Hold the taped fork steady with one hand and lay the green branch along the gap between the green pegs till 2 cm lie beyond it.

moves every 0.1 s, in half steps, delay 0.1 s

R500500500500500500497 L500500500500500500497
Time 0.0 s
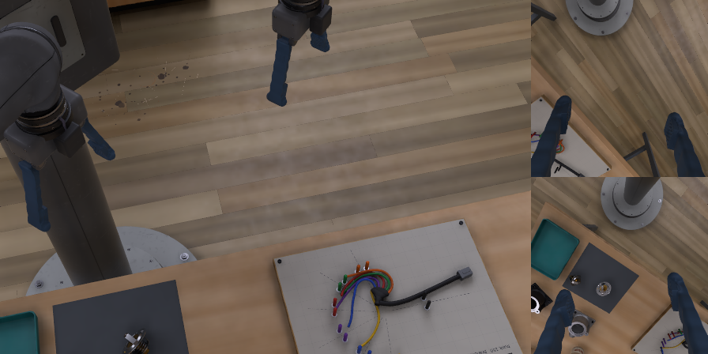C556 R431722394500600500553500585124e377674333 L512737460500600500553500585124e518675543

R506502500 L503502497
R516508497499498498489 L505504491498498501490
R534516494500496496500 L511508480
R552524489500496494489 L518514471496496502480
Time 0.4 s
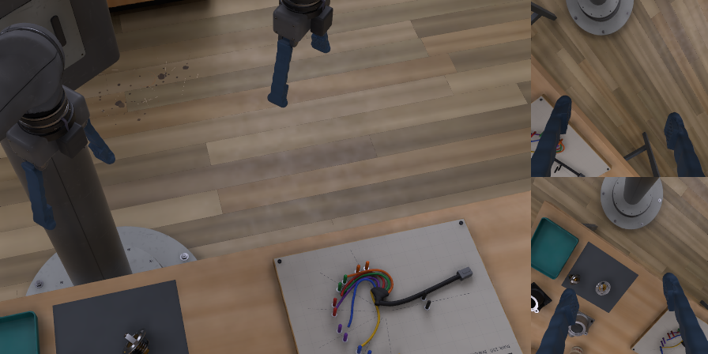C556 R433723394500600500553500585113e377674333 L513737459500600500553500585122e518675543

R574532484500494494500 L526520459497494503500
R594540480501492491488 L533524449495492504487
R609548480500490489500 L539530438493490505500
R618556476499490487488 L544536429492488506487
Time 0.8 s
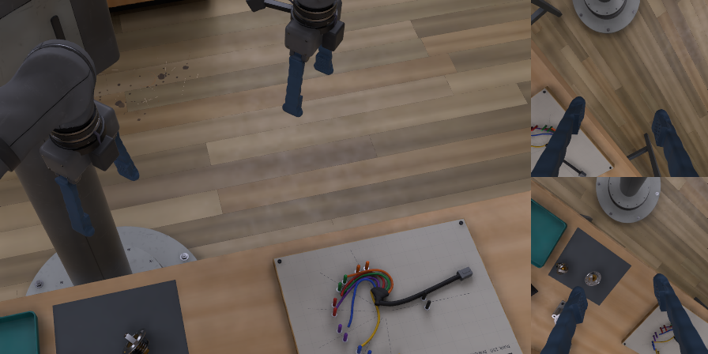C556 R445728392504600500550498587090e382676334 L517740453498600498550503586091e520675539

R623560477498490486500 L548540423492486506500
R624562476498490486489 L551546420492486506488
R623564477498490486500e556548515 L550548418490486506500
R623566477497490484488e557552517 L550550418490488506487
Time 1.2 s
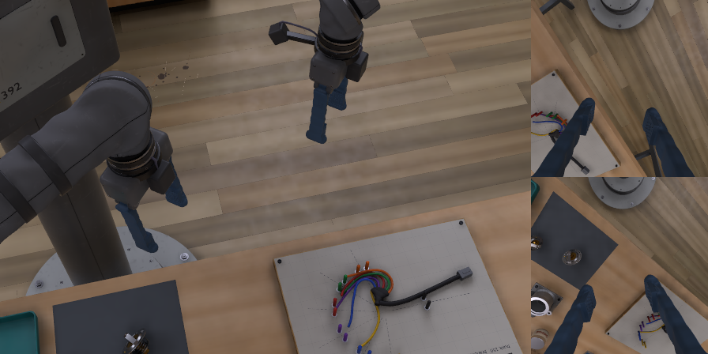C556 R466738388511599501544495590067e393683337 L525747439494600494543508590066e525676526

R623568477497490484500e556554520 L551552420490488506500
R621568477497490484489e555552522 L551554420492488506488
R621570477498490486500e557552526 L549556421491488504500
R618572476496490486489e556552531 L550558423491488504489
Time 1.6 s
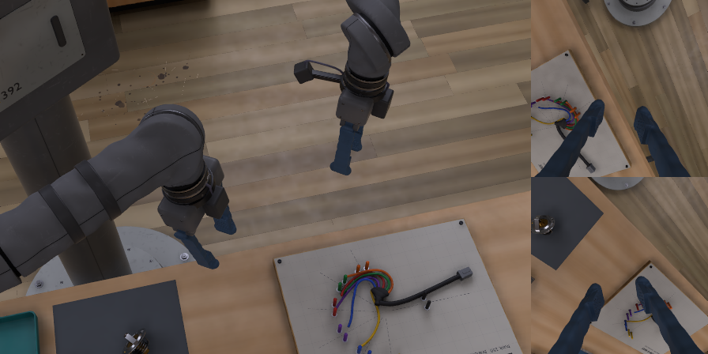C556 R486749384517598501539493592044e403691341 L533756426491599489536514592042e528679515

R618574476496490486500 L548560423492488506500
R618574476496490486490 L547560426492488506491
R614574478496490486500 L545558431492488506500
R610572478496490486494 L539554438492490506495
